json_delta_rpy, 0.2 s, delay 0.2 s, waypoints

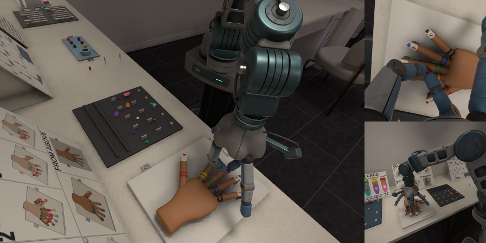R 550 326 91, -1 0 -100, 74 -67 0, 2, tips 0 -11 158, 111 0 149, 0 11 158, -111 0 148. Base. Camera 860 379 510, -60 -38 -70, -61 79 9

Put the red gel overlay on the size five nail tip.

{"arm": {"position": {"x": 3.1, "y": 53.4, "z": -22.3}, "rotation": {"roll": 0.3, "pitch": -0.4, "yaw": 0.5}, "grip": 0.00, "thumb": {"thumb_x": 0.0, "thumb_y": 3.6, "thumb_z": -1.8}, "index": {"index_x": -0.3, "index_y": 0.0, "index_z": 0.2}, "middle": {"middle_x": 0.0, "middle_y": -5.9, "middle_z": -3.1}, "ring": {"ring_x": -0.4, "ring_y": 0.0, "ring_z": -0.6}}, "base": {"forward": -0.1, "left": 0.0, "turn_left": 0.0}}
